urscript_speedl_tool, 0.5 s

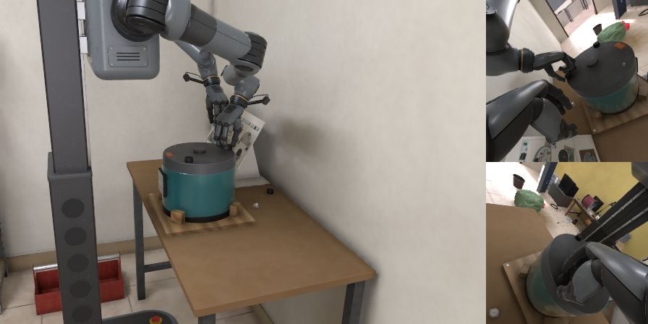R -28 446 1464, 0 100 1, -66 1 -75, 28, tips 17 25 124, 26 69 125, 6 70 124, -13 40 66. L -88 410 1634, 0 100 0, -52 0 85, 29, tips 17 -24 123, 26 -70 125, 6 -69 124, -13 -40 67. Base. Camera 682, 1 33 94, 100 -5 0

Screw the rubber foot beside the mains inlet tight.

speedl(in_tool([0.000, 0.000, 0.000, 0.00, 0.00, 0.00]), a=5) # right
rq_move(207) # right
set_thumb([0.000, 0.007, 0.000]) # right
set_index([0.000, -0.014, 0.000]) # right
set_middle([0.000, -0.011, 0.000]) # right
set_ring([0.000, 0.000, 0.000]) # right
speedl(in_tool([0.000, 0.000, 0.000, 0.00, 0.00, 0.00]), a=5) # left
rq_move(177) # left
set_thumb([0.000, 0.000, 0.000]) # left
set_index([0.000, 0.000, 0.000]) # left
set_middle([0.000, 0.000, 0.000]) # left
set_ring([0.000, 0.000, 0.000]) # left
set_base([0.000, 0.000, 0.000])
